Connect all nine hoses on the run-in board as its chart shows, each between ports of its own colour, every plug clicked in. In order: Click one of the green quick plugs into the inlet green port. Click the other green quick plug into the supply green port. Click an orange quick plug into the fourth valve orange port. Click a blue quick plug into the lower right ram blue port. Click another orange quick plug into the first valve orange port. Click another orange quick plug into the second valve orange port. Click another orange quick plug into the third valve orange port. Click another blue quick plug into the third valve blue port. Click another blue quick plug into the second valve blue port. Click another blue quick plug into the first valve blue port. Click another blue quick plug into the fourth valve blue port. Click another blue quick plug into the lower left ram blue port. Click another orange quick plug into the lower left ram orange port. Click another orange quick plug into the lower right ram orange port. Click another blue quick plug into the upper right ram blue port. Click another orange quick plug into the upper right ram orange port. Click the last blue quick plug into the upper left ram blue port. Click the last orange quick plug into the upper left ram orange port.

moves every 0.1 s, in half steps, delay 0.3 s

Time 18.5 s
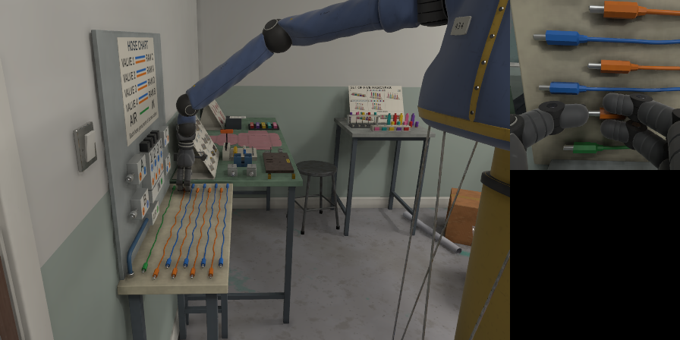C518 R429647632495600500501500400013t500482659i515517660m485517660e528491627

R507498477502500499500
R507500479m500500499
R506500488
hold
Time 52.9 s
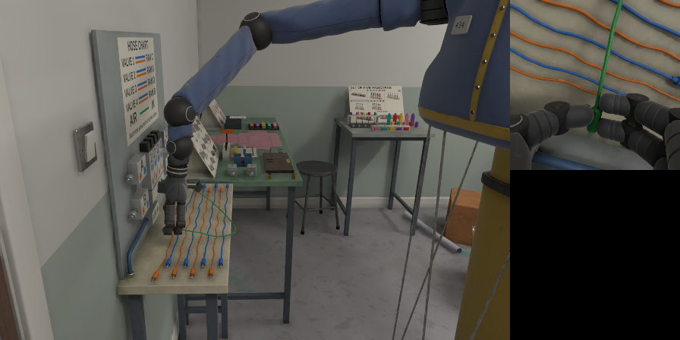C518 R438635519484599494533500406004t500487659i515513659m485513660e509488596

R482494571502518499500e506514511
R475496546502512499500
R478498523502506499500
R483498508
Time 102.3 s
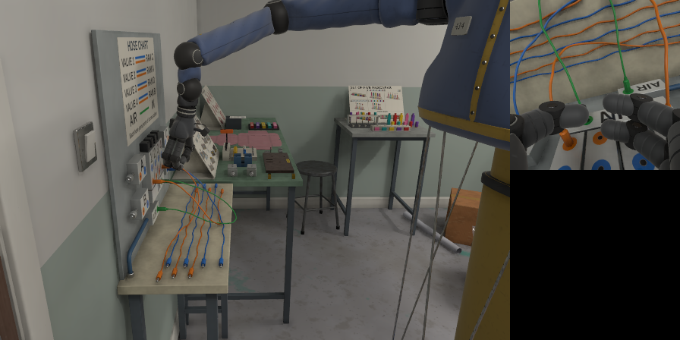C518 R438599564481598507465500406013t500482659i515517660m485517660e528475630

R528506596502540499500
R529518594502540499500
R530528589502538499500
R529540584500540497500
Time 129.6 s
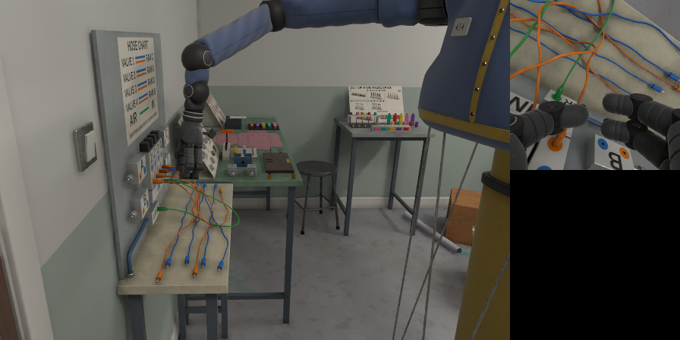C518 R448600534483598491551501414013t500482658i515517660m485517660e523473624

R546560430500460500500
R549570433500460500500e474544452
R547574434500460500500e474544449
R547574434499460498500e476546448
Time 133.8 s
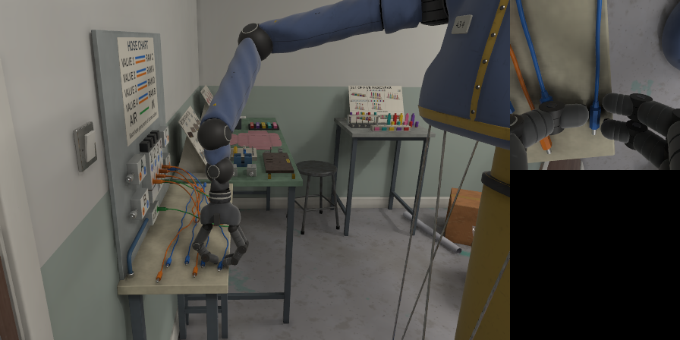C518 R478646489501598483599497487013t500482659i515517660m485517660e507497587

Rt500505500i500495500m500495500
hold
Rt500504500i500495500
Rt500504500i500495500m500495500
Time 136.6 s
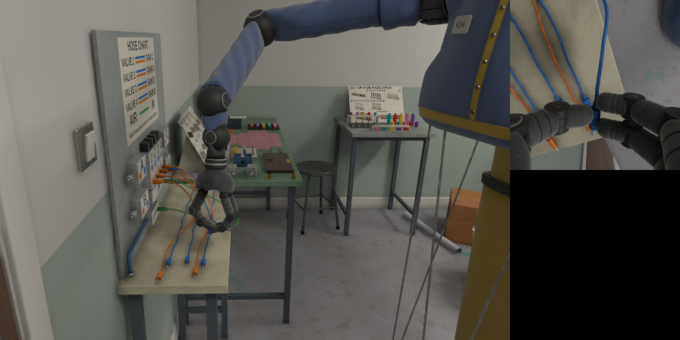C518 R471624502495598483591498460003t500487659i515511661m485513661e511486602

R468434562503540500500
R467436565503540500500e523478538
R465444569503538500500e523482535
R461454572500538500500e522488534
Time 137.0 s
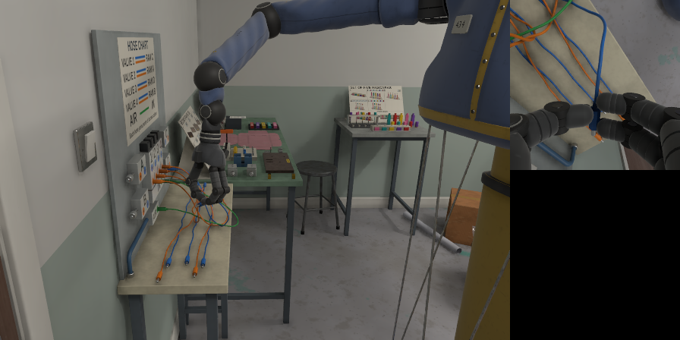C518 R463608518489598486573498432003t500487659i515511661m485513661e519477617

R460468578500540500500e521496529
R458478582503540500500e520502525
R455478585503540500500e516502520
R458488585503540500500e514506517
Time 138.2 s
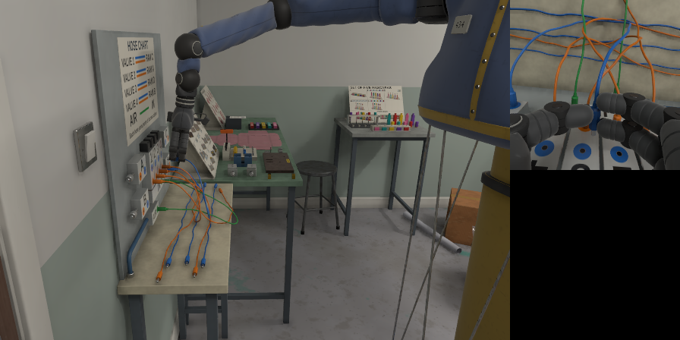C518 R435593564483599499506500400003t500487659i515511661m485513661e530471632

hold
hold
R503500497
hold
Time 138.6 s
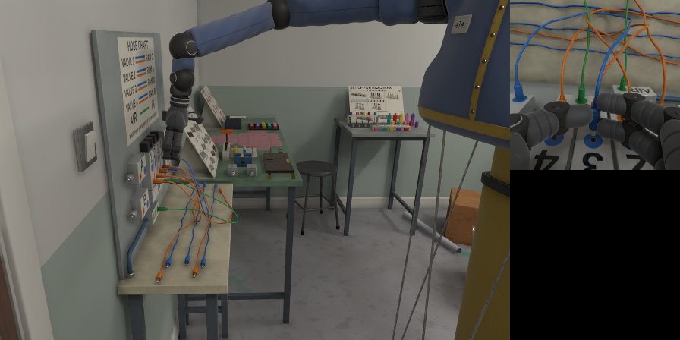C518 R432592565482598499504500400003t500487659i515511661m485513661e529471631

hold
hold
hold
R505498496
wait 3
R500498497
R497500497
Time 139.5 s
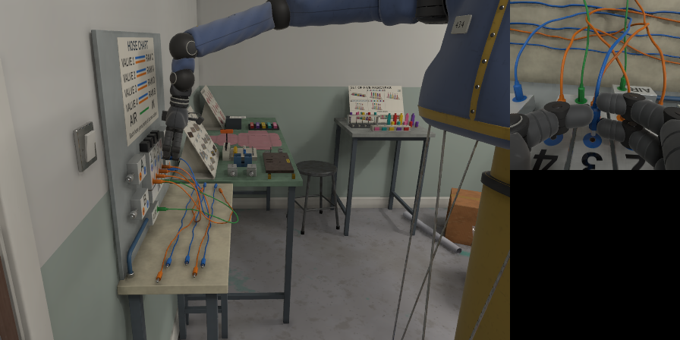C518 R432593565482598499504500400003t500487659i515511661m485513661e529471631

R493500498
R492500496
R492498496
R492498496
R493498498
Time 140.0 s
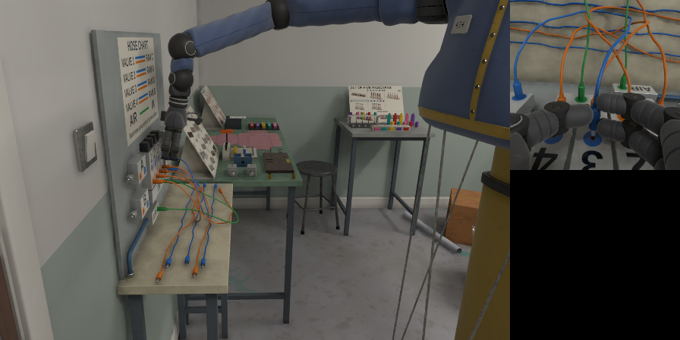C518 R431593565482598499504500400003t500487659i515511661m485513661e528471630

R495498497
hold
hold
hold
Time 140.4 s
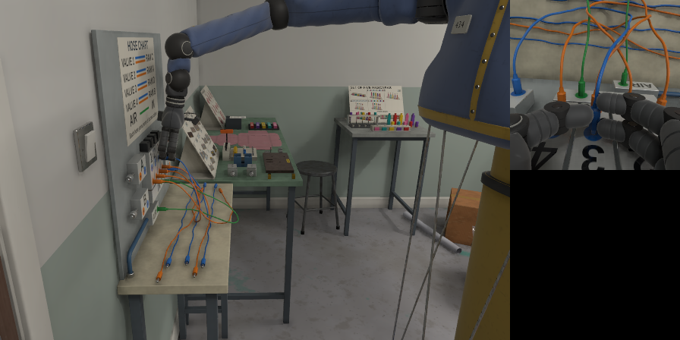C518 R428593565482598499504500400003t500487659i515511661m485513661e527471629

R497498497
R495498497
R491496495
R488496494
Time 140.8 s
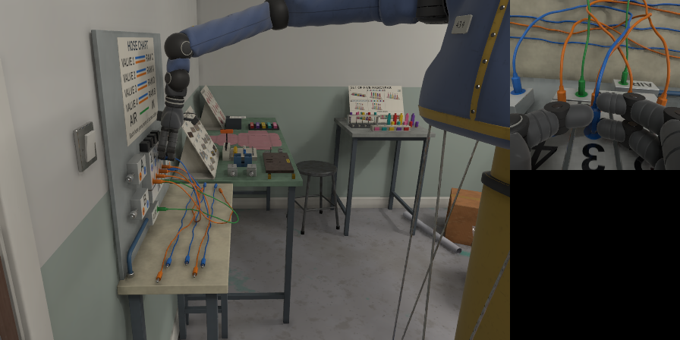C518 R428593565482598499504500400003t500487659i515511661m485513661e527471628

R483496495500500500500
R482496497e475506469
R485496497e477508472
hold
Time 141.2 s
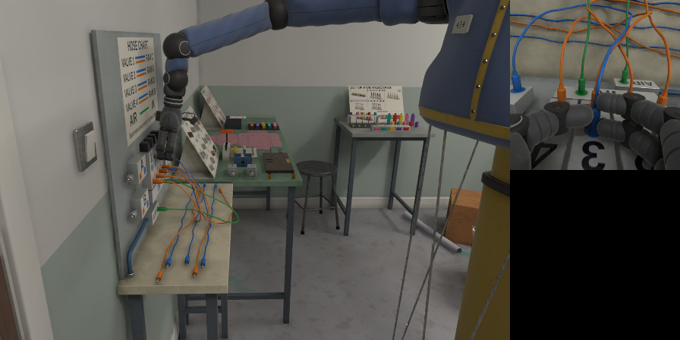C518 R427593565483598499504500400003t500487659i515511661m485513661e526471627

R504498499
R503498497
hold
hold
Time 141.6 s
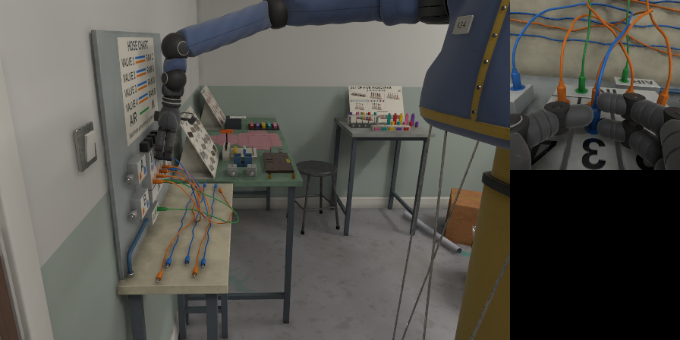C518 R426593565483599499505500400003t500487659i515511661m485513661e525470626

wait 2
R505496496
R506496495t500518488
R507498497t500513491i500489492m500488493
Rt500503496i500499496m500497497
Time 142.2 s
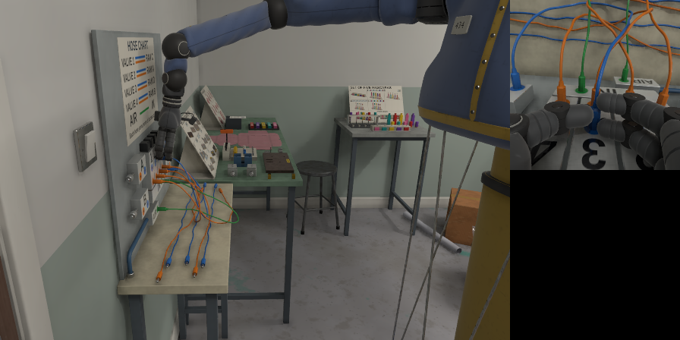C518 R426593565482598499504500400003t500487659i515511661m485513661e526470627

Rt500496499i500505498m500503499
Rt500495500i500507499m500504499
Rt500494500i500507500m500505500
Rt500497501i500503501m500503501
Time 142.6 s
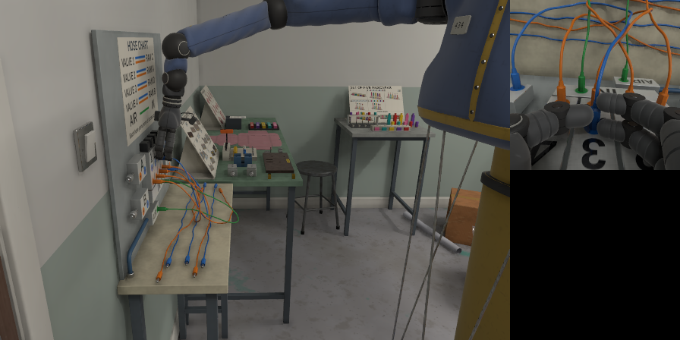C518 R426593564482598499504500400003t500486659i515511660m485513660e526470627

R503500497t500499500m500501500
R503498497
R507488497
R512478498
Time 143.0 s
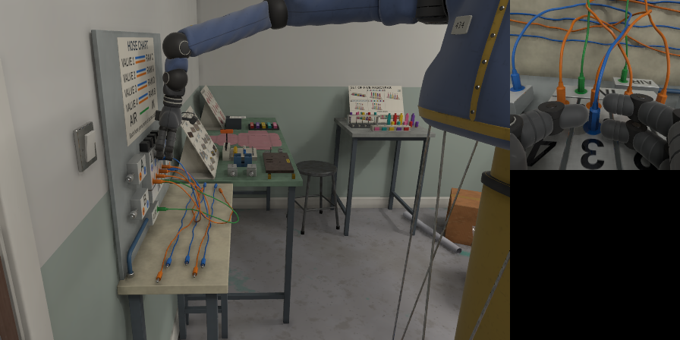C518 R427592564482598499504500400014t500481659i515518660m485517660e526470627

R515478503500504500500
R517484509500510500500
R522490524502518499500
R525492541502526499500
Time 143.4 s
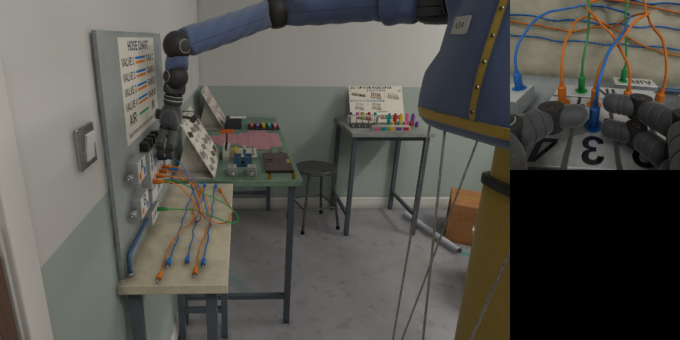C518 R427590565482598499504500400014t500481659i515517660m485517660e527470628

R529498559499532498500
R532504569500536500500e523514525
R534516575500540500500e520518522
R535524572500540500500e517522517
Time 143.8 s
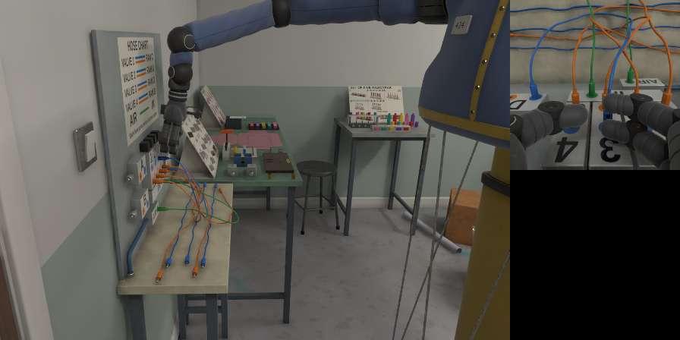C518 R431588570483598502492501400014t500481659i515517660m485517660e530469632

R535536572502540499500
R535540569502540499500
R535544569500540500500
R535542569500540500500
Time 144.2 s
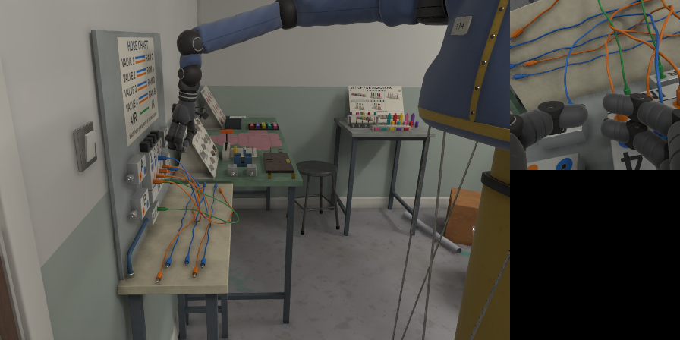C518 R437591586484598506465500406014t500481659i515517660m485517660e538470641

R537544568500540500500
R534544568501540502500
R533548566501540502500e503524500
R532554562500540500500
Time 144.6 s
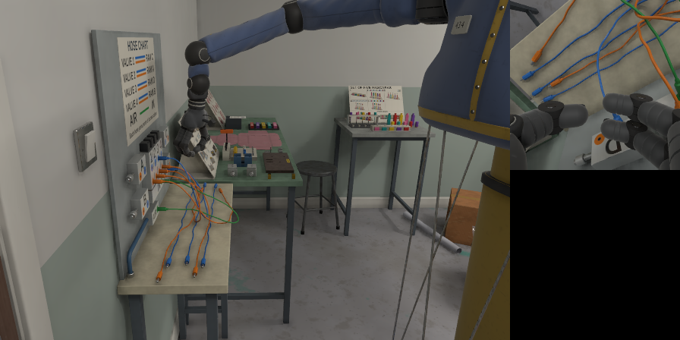C518 R444600601486599510439500420014t500481659i515517660m485517660e544474646

R528560554500540500500
R527566550502540499500
R526568548502540499500
R525568547501540502500
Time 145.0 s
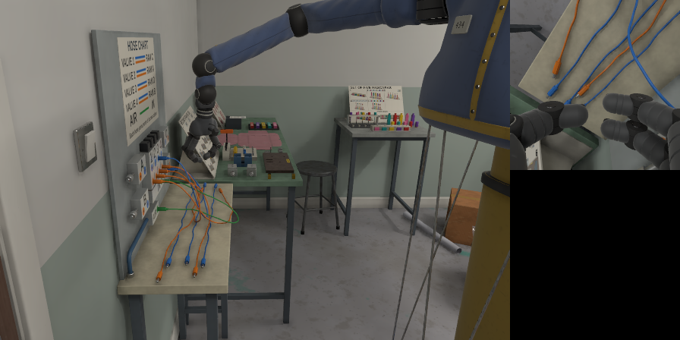C518 R450610615490599514419499442014t500481659i515517660m485517660e549477650

R525570547501538502500
R526568546501538502500
R523560541500534500500e472546468
R519550533500528500500e476540470
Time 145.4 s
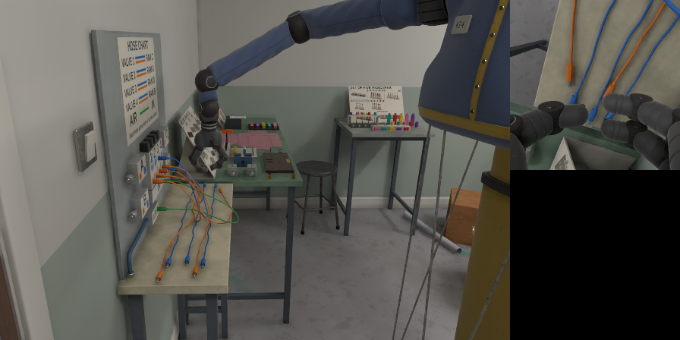C518 R455625627495598516405500468014t500481659i515517660m485517660e550484650

R513534523501520502500e473536470
R511522514501514502500
R507510505
hold
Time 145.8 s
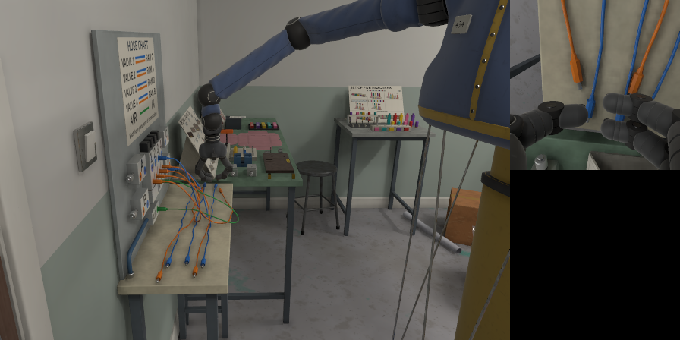C518 R459638636499598517400500492014t500481659i515517660m485517660e549489649

hold
hold
R502504499500504500500
R501508502500506500500
R501512502500506500500
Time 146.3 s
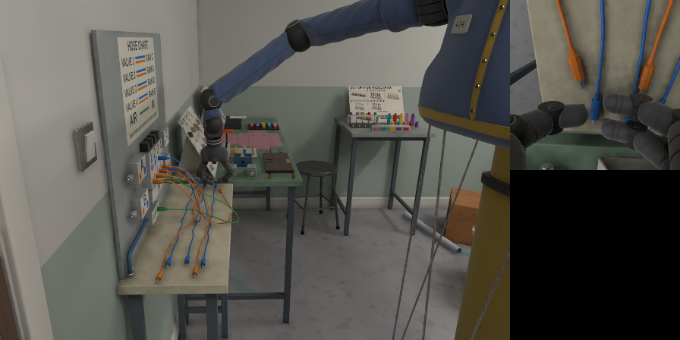C518 R460642638499598518400500498014t500481659i515517660m485517660e549491648

R501514502500504500500
R503516500
R504516499
R504514499
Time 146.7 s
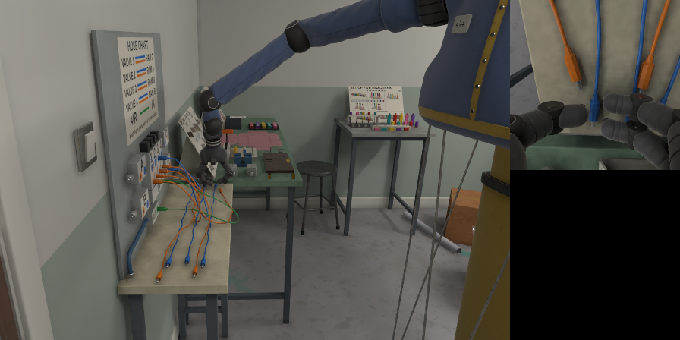C518 R460643638500598518400500501014t500481659i515517660m485517660e549492648

R503510497
R503506497
hold
hold
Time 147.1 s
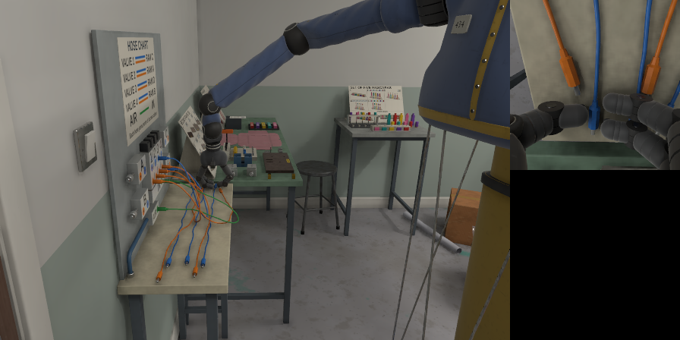C518 R460647639500598517400500502014t500481659i515517660m485517660e548494646

Rt500505500i500496500m500497500
Ri500495500m500496500
Rt500505500
Rt500504500i500495500m500496501
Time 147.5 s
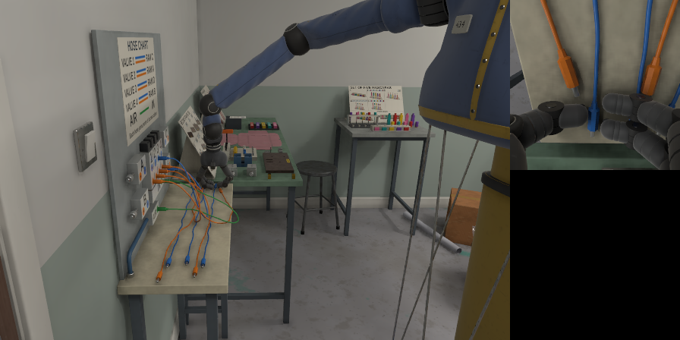C518 R460647639500598517400499502013t500481659i515517660m485517660e548494646

Rt500499500i500495500m500501501
Rt500499499i500499500
Rt500503498i500497499m500497499
hold
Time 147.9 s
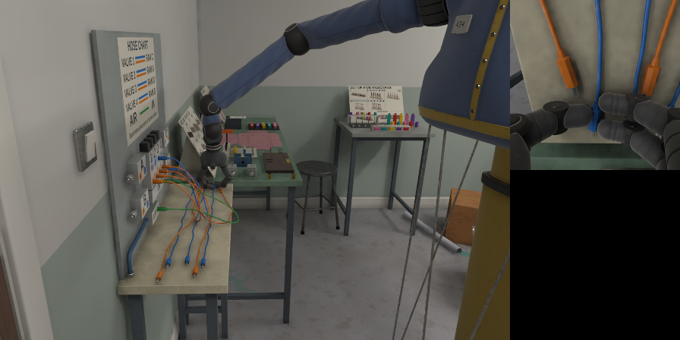C518 R459647639499598518400499502005t500486659i515513660m485514660e548494646

hold
R506492498i500498499
R506484498t500504498m500497498
R503476497i500497498
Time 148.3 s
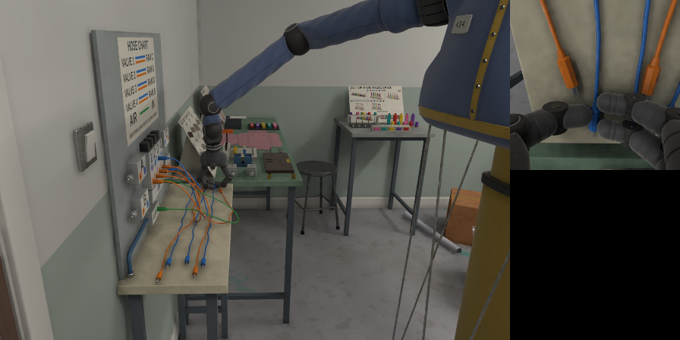C518 R459647639499598518400499502004t500486658i515511660m485513660e548494646

R502472499t500504498m500496498
R503468497t500505498
R504468499i500496498m500495498
R503478497t500506497
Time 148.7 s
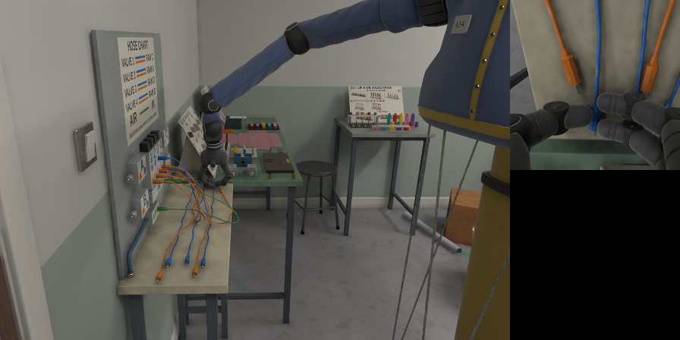C518 R460645638500598518400500502004t500486658i515511660m485514660e549493647

Ri500495497m500494497
Rt500507497i500494497
hold
Rt500508495m500493496
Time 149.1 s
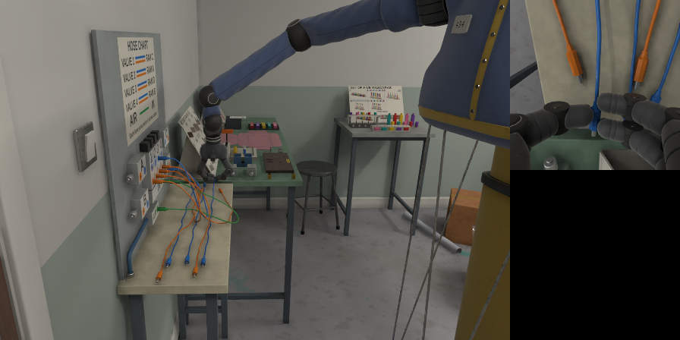C518 R460639639500598517400500502003t500487658i515511660m485514661e550490649

Rt500508495i500493496m500492496
hold
R504498499
Rt500509494i500492495m500491495
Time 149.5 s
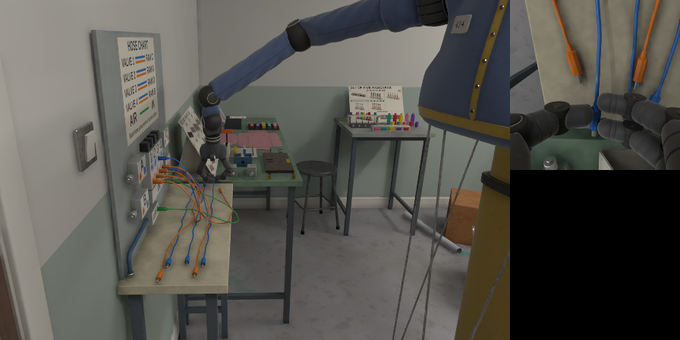C518 R460639639500598517400500502003t500487659i515511661m485514661e550490649

hold
Rt500510494i500491495m500490495
hold
R503492495500498500500t500511493i500490494m500489494
R502480490500494500500
R499460480500484500500t500512493i500489494m500488494e475496482
R496440470500472497500
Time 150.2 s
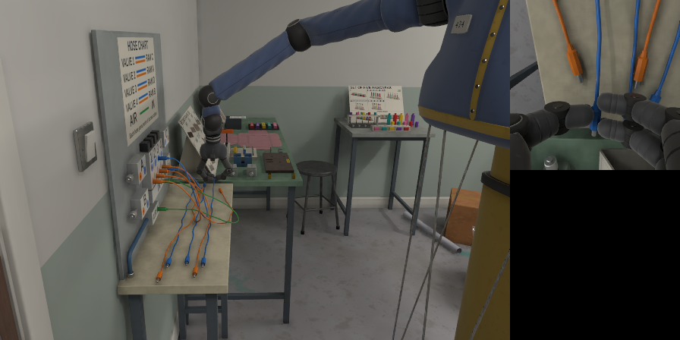C518 R460639639500598518400500502003t500487659i515511661m485514661e550490649

R494422461500466497500
R495416458500462497500t500514491i500488493m500487493
R494418454500460497500
R490424446500460497500t500515490i500487492m500486492
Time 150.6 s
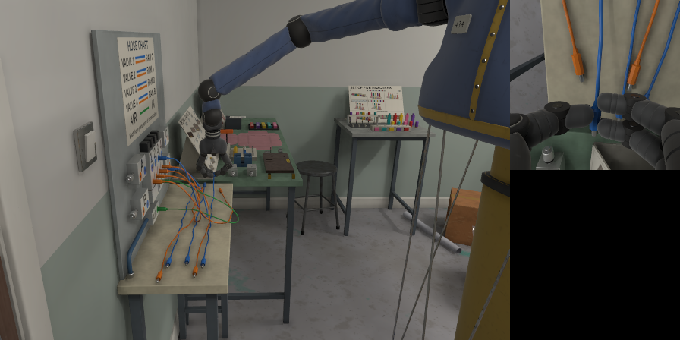C518 R459631635498598517400500490003t500487659i515511661m485514661e551486651

R486434434500462497500
R484446423500462497500t500516490m500485492e455488467
R484452416502460496500i500486491m500485491e452492462
R481452413500460497500e450494460
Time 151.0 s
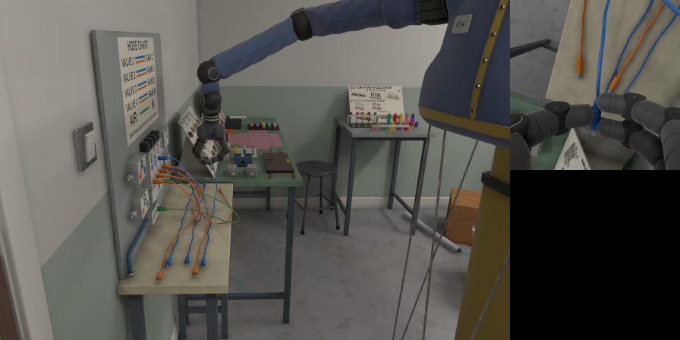C518 R456612624494598517409501459003t500487659i515511661m485514661e552479653

R484454413500460497500t500517489i500485491m500484491
R484454416502460499500
R484454416502462499500
R482454414500462497500t500518488i500484490m500483490
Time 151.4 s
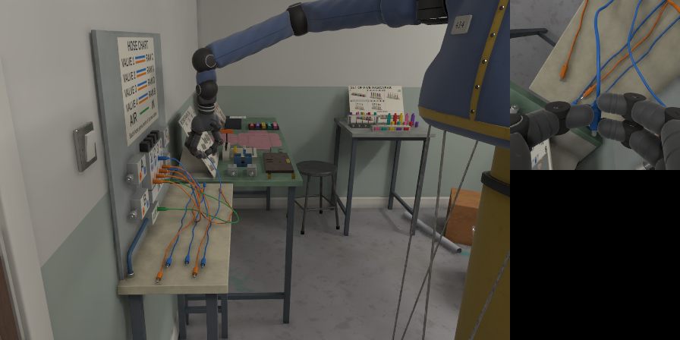C518 R452603609491598515422503437003t500487659i515511661m485514661e548475649

R483458411500460497500
R482462410502460499500
R483472411502460499500e450496448
R482482407502460499500e447498443
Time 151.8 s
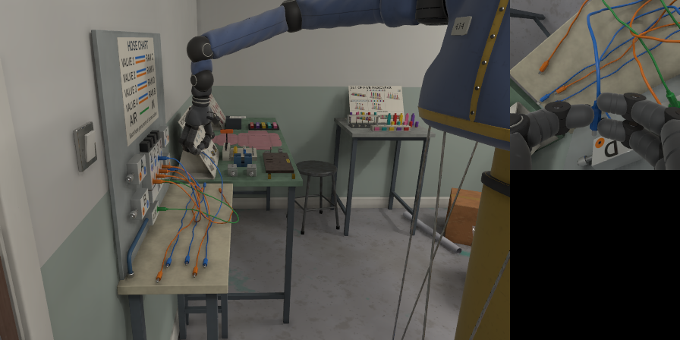C518 R448594592488598513443504418003t500487659i515511661m485514661e541472644

R482494404502462499500e448506442
R483504406502462499500e450516440
R479506417500462500500e456514445
R481518431500466500500e463520450
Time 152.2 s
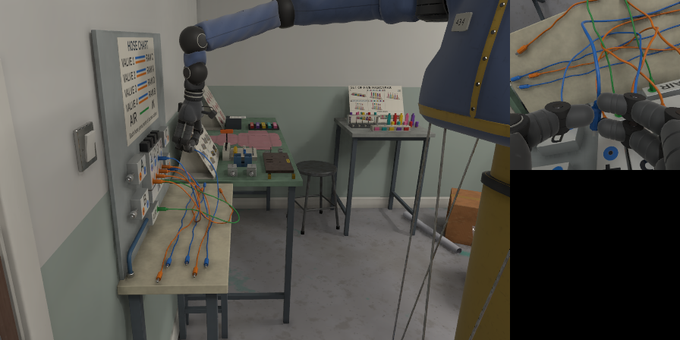C518 R443588570485598510473506404003t500487659i515511661m485514661e530469632

R478522451500474500500e468522457
R475520472500484500500
R477514488501492502500t500517489i500485491m500484491
R483500495t500513492i500488493m500487493
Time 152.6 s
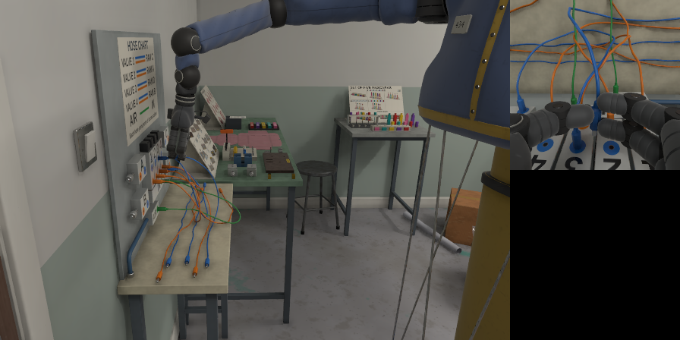C518 R439590556484598507496507400003t500487659i515511661m485514661e524470625

R493500498
R500498497498500501500
hold
hold
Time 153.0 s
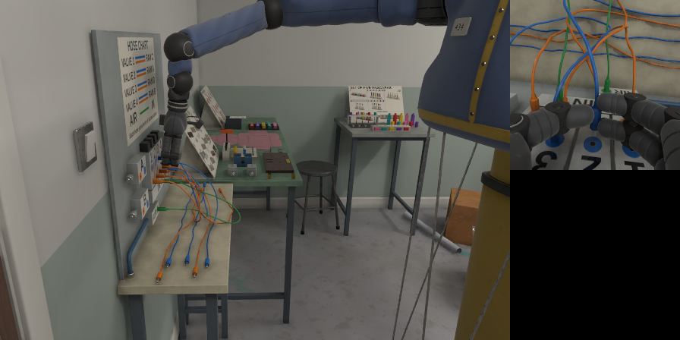C518 R433593552483598507504508400003t500487659i515511661m485514661e521471620

hold
hold
R497500497
R495500497500502497500
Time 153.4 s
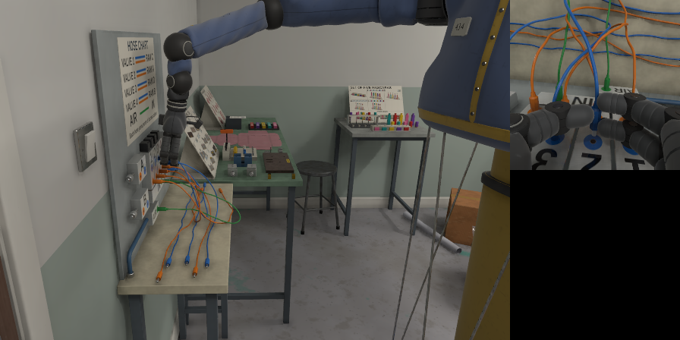C518 R433593552482598506504507400003t500487659i515511661m485514661e521471621

R492498496
R492498496
R493498498
R493500498
R492500496
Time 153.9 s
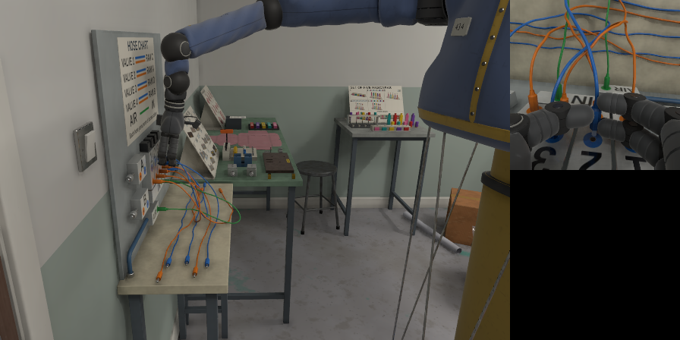C518 R431593552484598506504507400003t500487659i515511661m485514661e520471619

R492500496
Rt500515490i500487492m500486492
Rt500516489i500485491m500484491
Rt500518488i500484490m500483490
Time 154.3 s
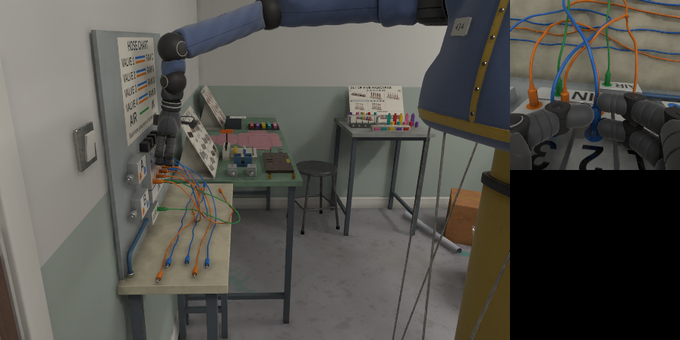C518 R429593552484598506504507400003t500487659i515511661m485514661e519471618

hold
R502498496502500499500
R497498497
R492498496
R489498496
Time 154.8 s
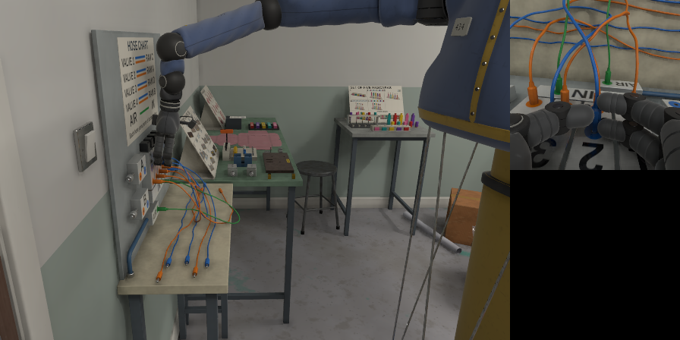C518 R428593552483598506504507400003t500487659i515511661m485514661e519471617

R486496496
R482496497
R485496497
R486496496
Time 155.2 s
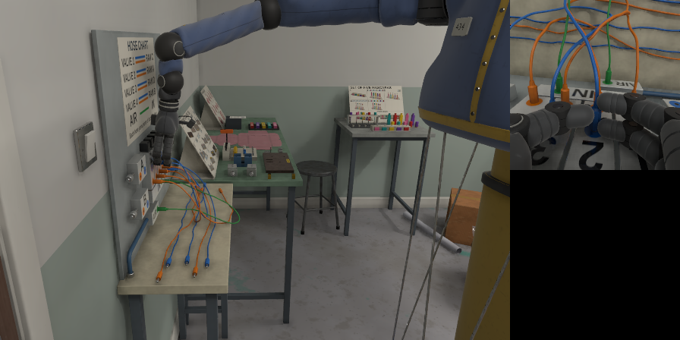C518 R428593552484599507504507400003t500487659i515511661m485514661e518471616

hold
R502500499
R503498497
hold
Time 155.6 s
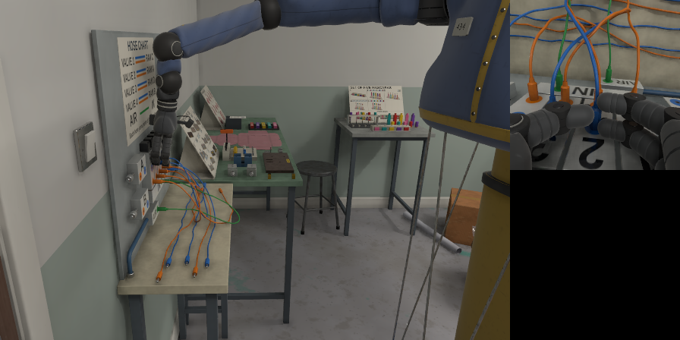C518 R426593552484599507504508400003t500487659i515511661m485514661e517472615

hold
hold
R500498497
R502498496
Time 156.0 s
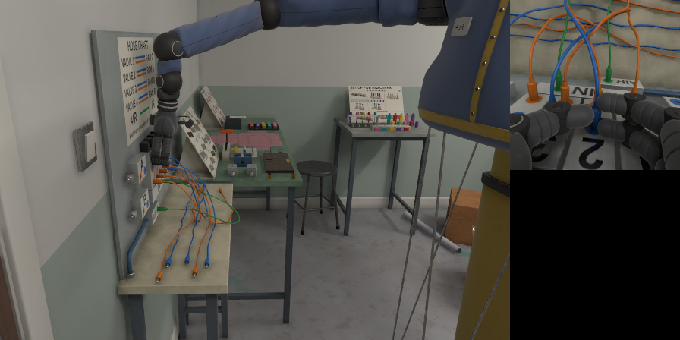C518 R427593552484598507504507400003t500487659i515511662m485514661e518472616

R505498496
R507498497
Rt500512492i500490493m500488493
Rt500501497i500499497m500497497
Rt500495500i500505499m500503499
Rt500494500i500506499
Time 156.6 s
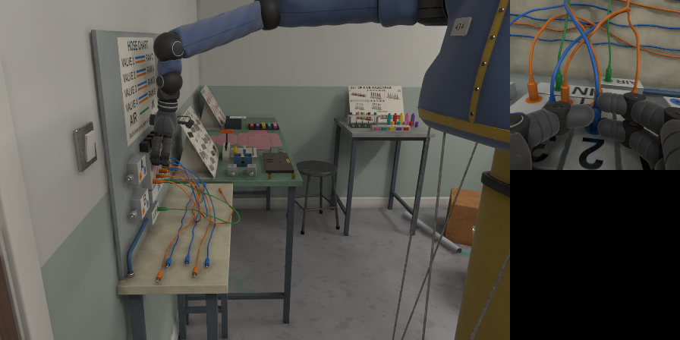C518 R427593552484598507504507400003t500487659i515511661m485514661e518472616

Rt500494501i500507500m500504500
Rt500497500i500503500m500502500
hold
R503498497
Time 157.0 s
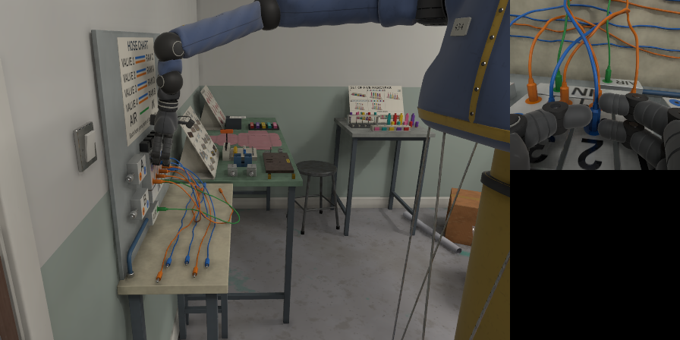C518 R427592552484598507504507400010t500483659i515515660m485516660e518471616

R507486497
R512476496
R517478492500496500500
R519486485500490500500
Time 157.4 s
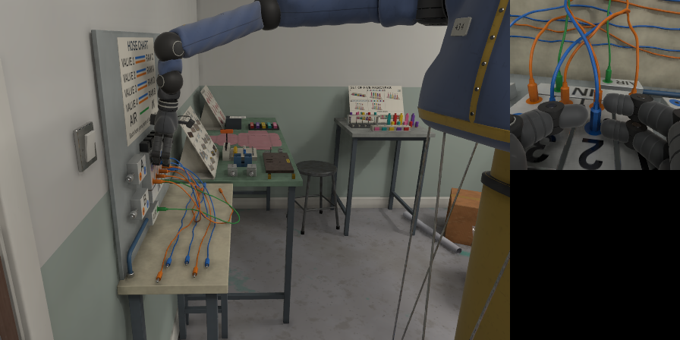C518 R427592552484598507504507400014t500481658i515518660m485517660e518471616

R523488471499480498500
R526490456497472500500
R531496442497464500500
R531504437499462498500e485510478
